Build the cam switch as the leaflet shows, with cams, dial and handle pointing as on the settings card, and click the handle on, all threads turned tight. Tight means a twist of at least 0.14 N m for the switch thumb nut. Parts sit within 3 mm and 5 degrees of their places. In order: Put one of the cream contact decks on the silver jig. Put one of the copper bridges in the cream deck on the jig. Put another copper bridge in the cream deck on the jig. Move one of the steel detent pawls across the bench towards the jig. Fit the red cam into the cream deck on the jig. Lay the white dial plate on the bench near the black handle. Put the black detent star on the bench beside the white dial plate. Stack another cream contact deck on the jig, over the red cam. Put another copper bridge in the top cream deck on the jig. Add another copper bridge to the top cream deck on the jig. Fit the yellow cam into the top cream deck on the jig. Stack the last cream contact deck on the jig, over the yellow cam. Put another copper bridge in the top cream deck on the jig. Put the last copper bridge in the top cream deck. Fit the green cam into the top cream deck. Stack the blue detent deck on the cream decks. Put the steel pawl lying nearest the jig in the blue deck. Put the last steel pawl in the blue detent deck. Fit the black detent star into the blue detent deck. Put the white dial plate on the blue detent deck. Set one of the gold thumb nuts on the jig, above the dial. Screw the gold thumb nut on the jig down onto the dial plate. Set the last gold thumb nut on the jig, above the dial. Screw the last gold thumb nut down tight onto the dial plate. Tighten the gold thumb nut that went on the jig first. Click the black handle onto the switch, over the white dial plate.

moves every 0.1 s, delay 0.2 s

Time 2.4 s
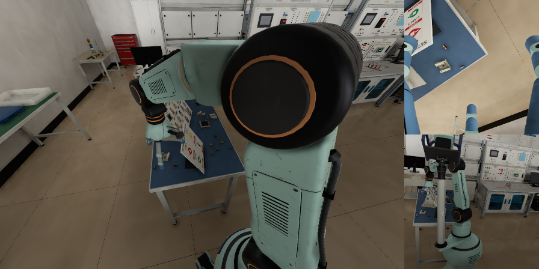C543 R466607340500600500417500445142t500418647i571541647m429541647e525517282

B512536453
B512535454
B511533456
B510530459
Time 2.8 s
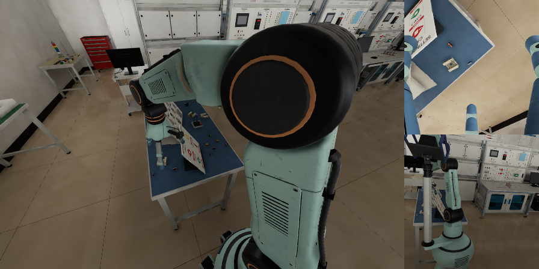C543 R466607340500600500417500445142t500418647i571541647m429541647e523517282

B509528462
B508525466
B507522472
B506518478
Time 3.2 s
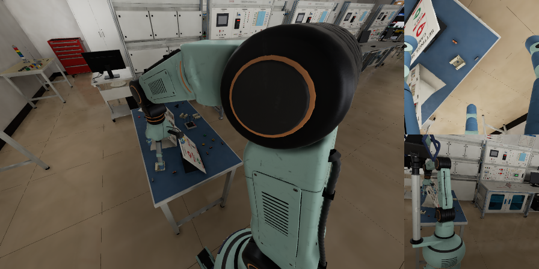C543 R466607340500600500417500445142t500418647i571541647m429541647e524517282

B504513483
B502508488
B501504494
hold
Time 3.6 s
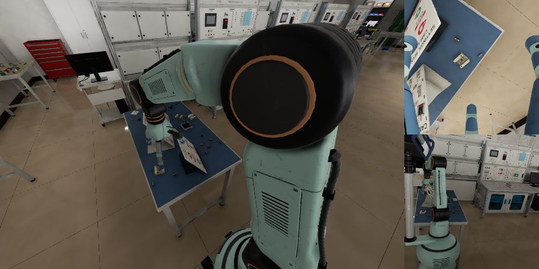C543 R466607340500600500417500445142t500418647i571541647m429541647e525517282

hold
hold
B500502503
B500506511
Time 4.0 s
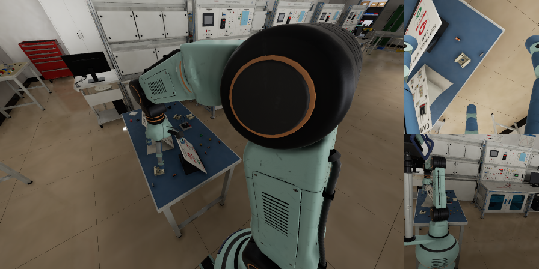C543 R466607340500600500417500445142t500418647i571541647m429541647e525517282

B499511523
B499516534
B499520544
B498524552
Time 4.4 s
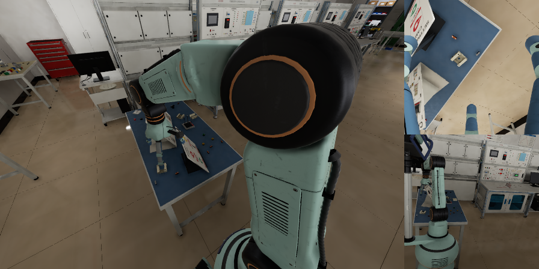C543 R465607339500600500417500445142t500418647i571541647m429541647e525517282

B497528560
B497531567
B496533572
B496535576
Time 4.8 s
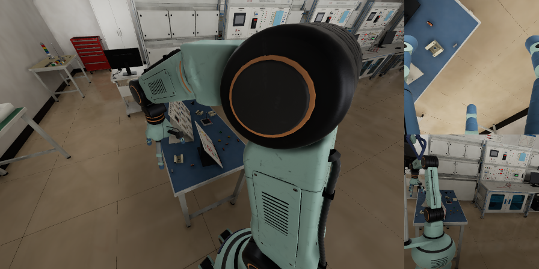C543 R466607340500600500417500445142t500418647i571541647m429541647e525517282

B496536578
B496536578
B496536578
B496535575
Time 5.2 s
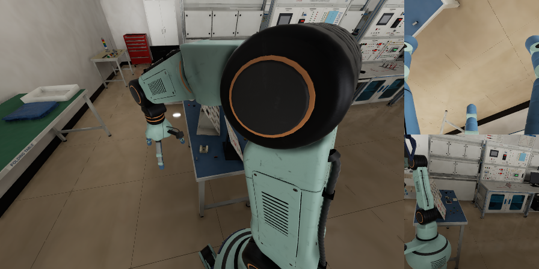C543 R466607340500600500417500445142t500418647i571541647m429541647e523517280

B496532570
B496529565
B497527559
B498523550
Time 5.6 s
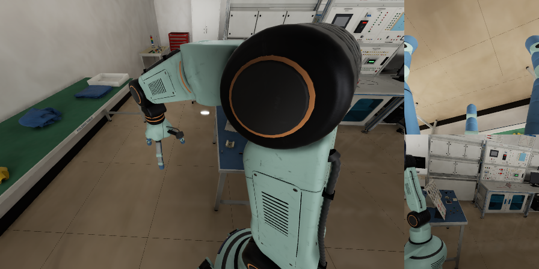C543 R466607340501600500417500445142t500418647i571541647m429541647e523517281

B499519541
B499515532
B499510522
B500504510
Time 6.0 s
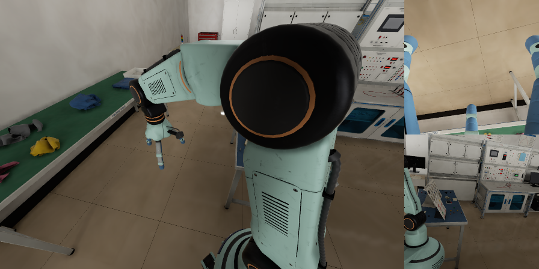C543 R466607340500600500417500445142t500418647i571541647m429541647e525517282

B501501501
B504502494
B507504490
B511507485
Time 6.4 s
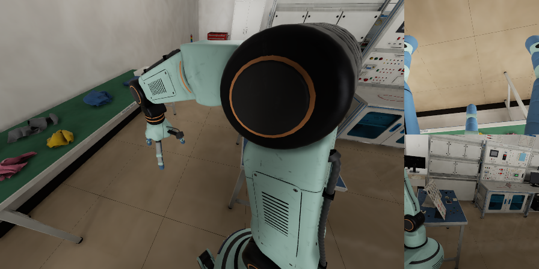C543 R465607340500600500417500445142t500418647i571541647m429541647e524517282

B514509481
B517511476
B520513472
B523514468
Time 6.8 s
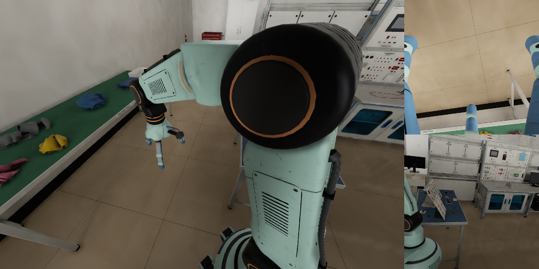C543 R465607340500600500417500445142t500418647i571541647m429541647e525517282

B527516463
B530518459
B533519454
B535520451
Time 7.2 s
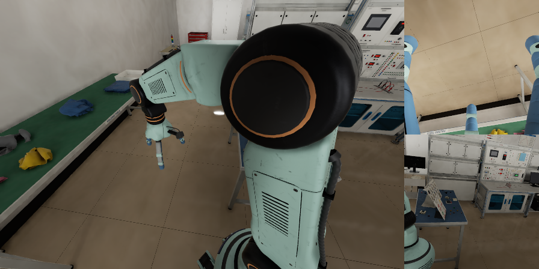C543 R465607340500600500417500445142t500418647i571541647m429541647e523517283

B538522447
B542524443
B544525440
B546526437
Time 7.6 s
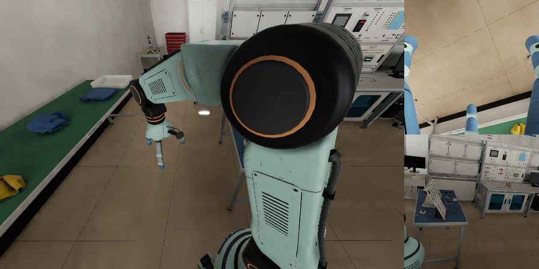C543 R465607340500600500417500445142t500418647i571541647m429541647e522517284

B549527434
B551528431
B553529428
B554530426
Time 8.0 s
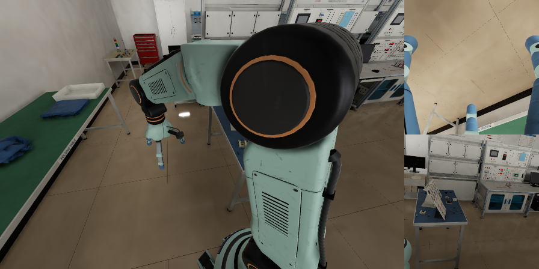C543 R465607340500600500417500445142t500418647i571541647m429541647e525517282

B556531424
B558532422
B560533418
B561533416
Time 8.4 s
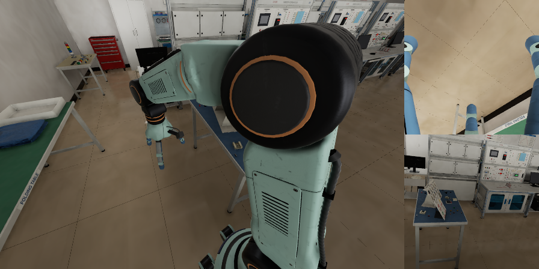C543 R465607340500600500417500445142t500418647i571541647m429541647e525517282

B561533417
B562533417
B563534414
B563534414
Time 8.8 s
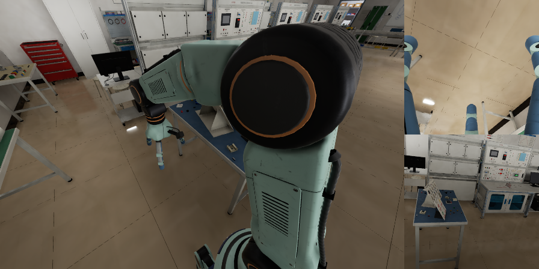C543 R466607340500600500417500445142t500418647i571541647m429541647e522517285

B565534413
B565535413
B564535413
B564534413
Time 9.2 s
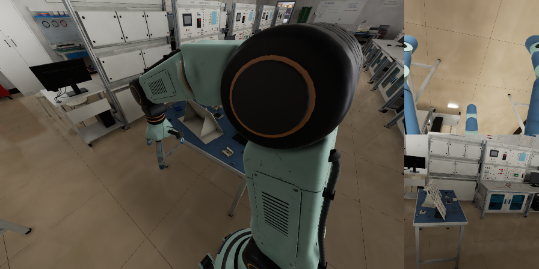C543 R466607340500600500417500445142t500418647i571541647m429541647e525517282

B563533415
B563534415
B561533418
B560533418
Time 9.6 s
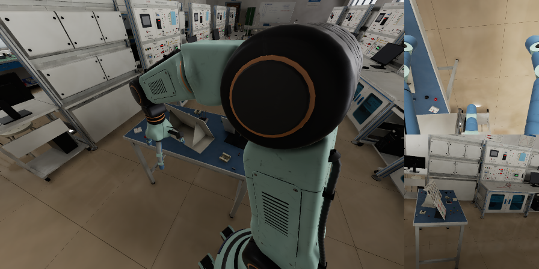C543 R466607340500600500417500445142t500418647i571541647m429541647e522517284

B558532420
B557531422
B556530424
B554530427
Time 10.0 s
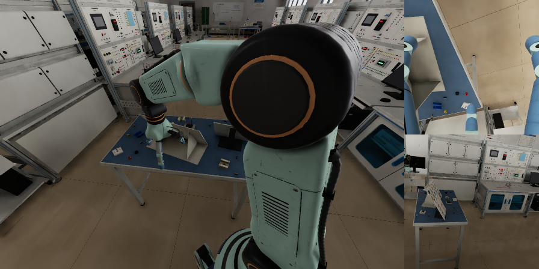C543 R466607340500600500417500445142t500418647i571541647m429541647e525517282

B551529431
B550528432
B547526435
B544525439
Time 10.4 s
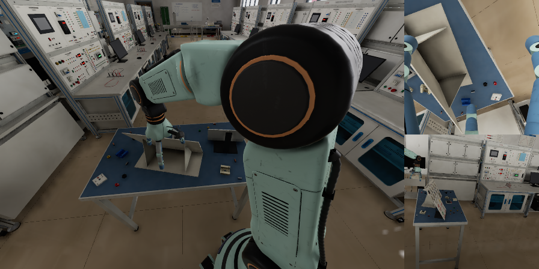C543 R466607340500600500417500445142t500418647i571541647m429541647e525517282

B542524442
B539522446
B537521449
B533520454
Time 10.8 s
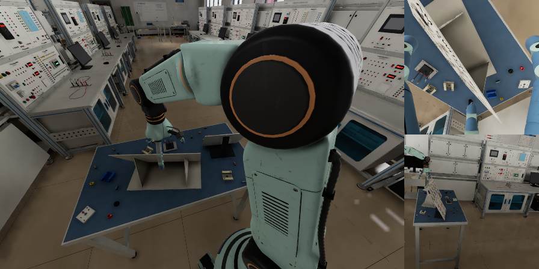C543 R466607340500600500417500445142t500418647i571541647m429541647e523517284

B531519457
B527516462
B524514467
B521513471
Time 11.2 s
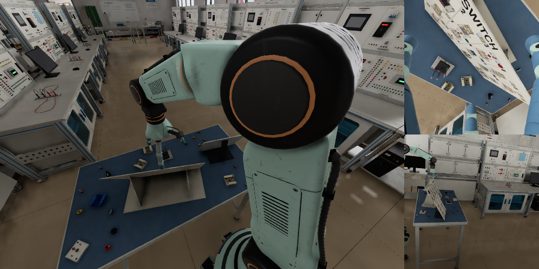C543 R466607340500600500417500445142t500418647i571541647m429541647e525517282

B518511475
B515509479
B511507484
B508505489
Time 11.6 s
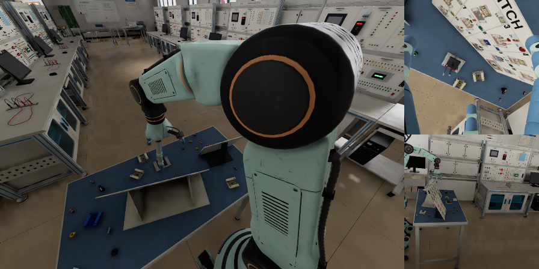C543 R466607340500600500417500445142t500418647i571541647m429541647e525517282

B505503494
hold
hold
hold
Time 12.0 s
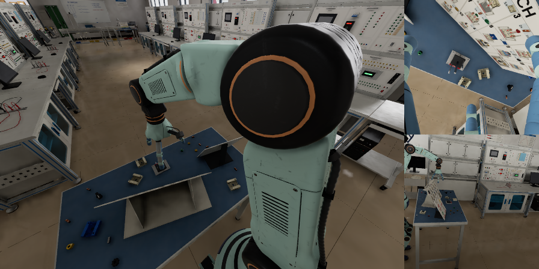C543 R466607340500600500417500445142t500418647i571541647m429541647e525517282

hold
hold
R484500503500504500500t500508500i493496500m507496500
R468500505500510500500t500512500i490494500m510494500
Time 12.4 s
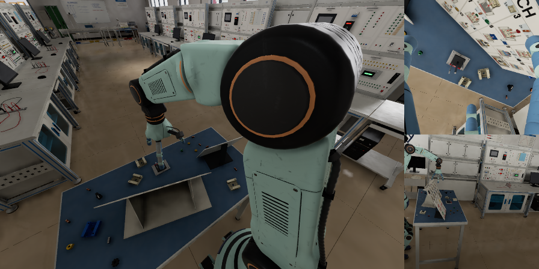C543 R466607340500600500417500445142t500418647i571541647m429541647e525517282

R453502507500516500500t500511500i490494500m510494500
R443504509500521500500t500509499i491495499m509495499
R440511509500525500500t500506500i491495500m509495500
R441518509500527501500t500505500i490495500m510495500
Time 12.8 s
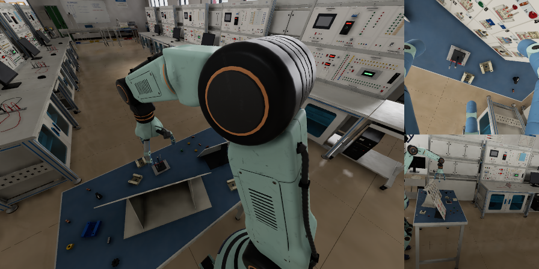C543 R450608342501600500408500460124t500430647i560535647m440535647e512524290

R446526508500528501500t500505500i490494500m510494500
R450535508501530501500t500507500i490494500m510494500
R457544507501531501500t500508500i496498500m504498500
R464550506501532501500t500508500i496498500m504498500
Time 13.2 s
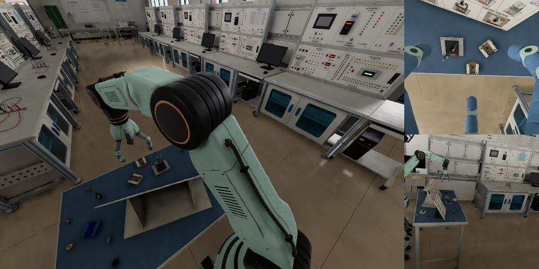C543 R423619346501600499400501506099t500438647i548528647m452528647e493539298

R472554505500531501500t500508500
R478558504500530502500t500498500i497498500m503498500
R484560503501528502500t500501500i491495499m509495499
R488560502501526501500t500503500i499499500m501499500
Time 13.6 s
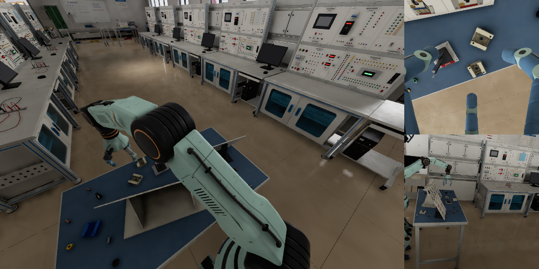C543 R410642348501600499414501551088t500447647i544526647m456526647e480556303

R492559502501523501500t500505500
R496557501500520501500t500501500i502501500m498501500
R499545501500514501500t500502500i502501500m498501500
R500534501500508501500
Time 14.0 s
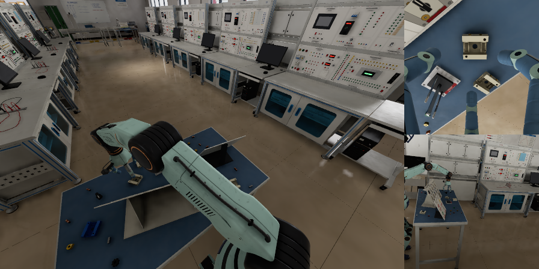C543 R406665349501600500435501576083t500449647i542524647m458524647e474570307

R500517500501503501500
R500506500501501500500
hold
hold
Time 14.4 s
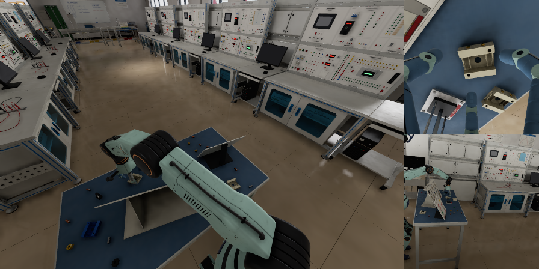C543 R406677349500600500443500582083t500450647i543525647m457525647e472575307

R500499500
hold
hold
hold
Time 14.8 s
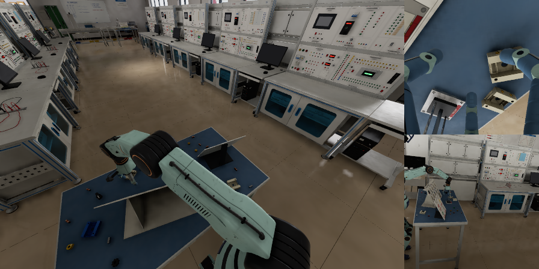C543 R406677349500600500443500582083t500450647i543525647m457525647e472575308

hold
R501485500500502500500
R503468500500503500500
R508453500500505500500
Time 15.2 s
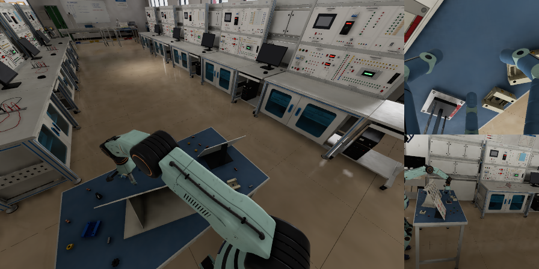C543 R406672349500600500445500583083t500450647i543525647m457525647e473573307

R515447500499507500500
R523444501499508500500
R531448501500508499500
R539455502500509499500
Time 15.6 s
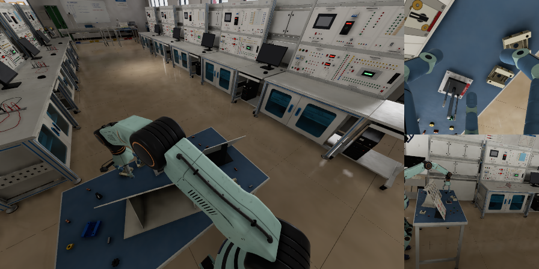C543 R412652349499600500452500588083t500450647i543525647m457525647e481557305

R547461502499510499500
R552469502499510499500
R556476503500510499500
R559482503500510499500
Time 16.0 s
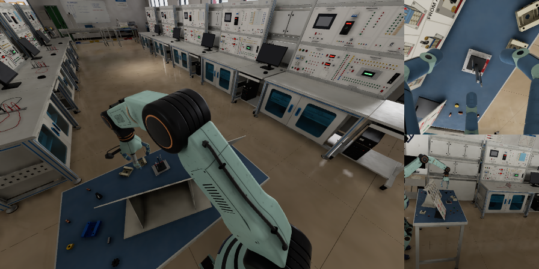C543 R434633350499600500467500595083t500450647i543525647m457525647e496538301

R561487502500511499500
R561492502499512499500
R562496503499512499500
R562498503500511499500
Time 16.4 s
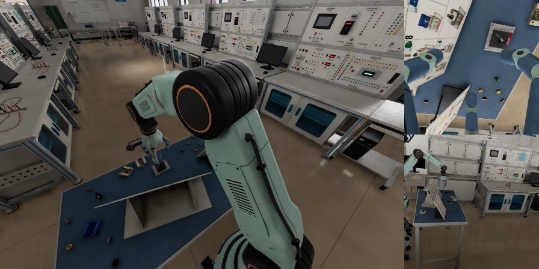C543 R457628351499600500481500598084t500450647i543525647m457525647e512526295

R562500503500511499500
R562501503500512499500
R562501502499512499500
R561500502499511499500
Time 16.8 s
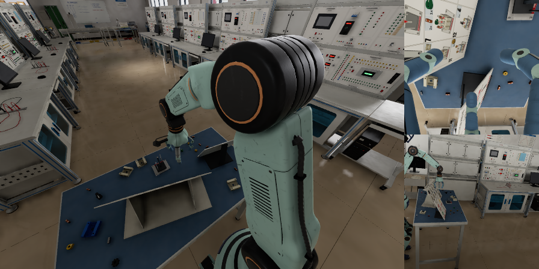C543 R488628352499600500501500600084t500450647i543525647m457525647e526519289

R562501503500511499500
R563503503500512498500
R562505503500511498500
R561509503500511499500
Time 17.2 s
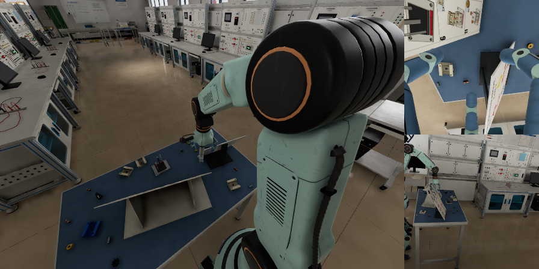C543 R511628352499600500516501599084t500450647i543525647m457525647e534516284

R560514503500511499500
R557522503500510498500
R554530502500509499500
R547538502500508499500
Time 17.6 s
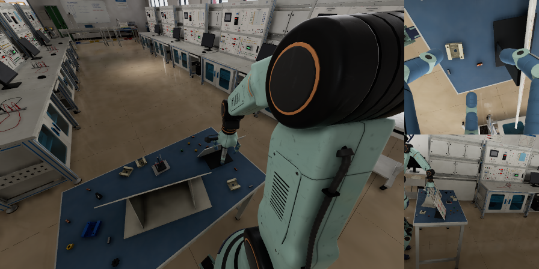C543 R537634353499600500532501595084t500450647i543525647m457525647e539516286

R539545502500508498500
R529553502500508499500
R519554501500507499500
R511546500501505499500
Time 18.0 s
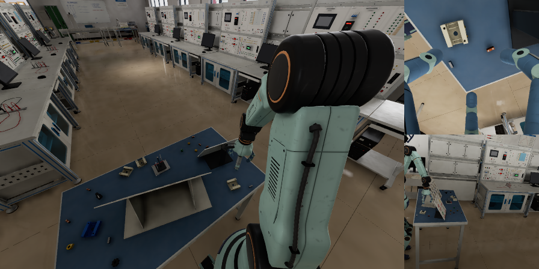C543 R554653354499600499543501590084t500450647i543525647m457525647e544522301

R504533501501503499500
R501517500
R500506500
hold
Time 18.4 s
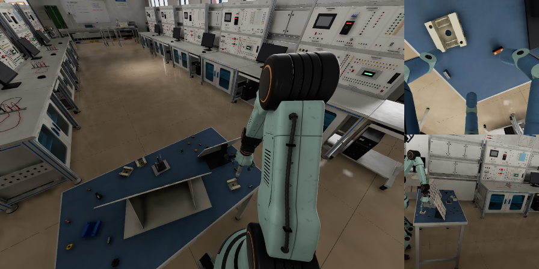C543 R557668354500600499548501588084t500450647i543525647m457525647e546529313

hold
hold
B498505501
R500500500500501500500 B495513501
B492521501
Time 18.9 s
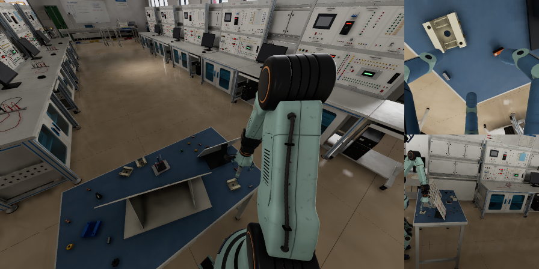C543 R557668354500600500548500588084t500450647i543525647m457525647e546529312

B491524502
B491523502
B494516501
hold
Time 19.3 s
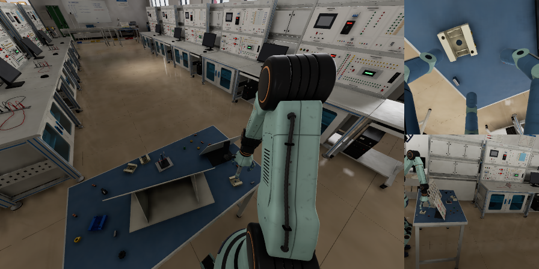C543 R557668354500600500549500587084t500450647i543525647m457525647e547529313

hold
hold
R501509499 B500501500
R500518496500501500500
